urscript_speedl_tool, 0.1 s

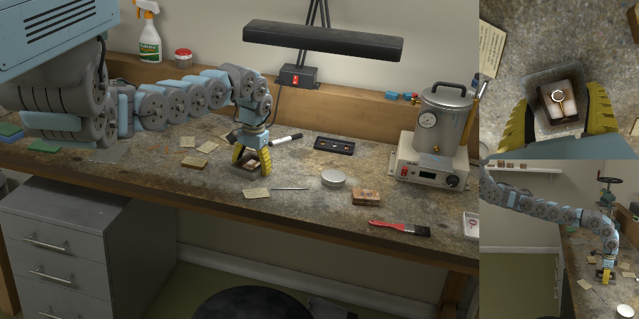R 65 819 1334, 0 100 0, -82 0 57, 82. Base. Camera 824, 2 51 86, 100 -4 0

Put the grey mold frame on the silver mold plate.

speedl(in_tool([0.003, 0.004, -0.110, 0.00, 0.00, 0.00]), a=5)
rq_move(91)
set_base([0.000, 0.000, 0.00])
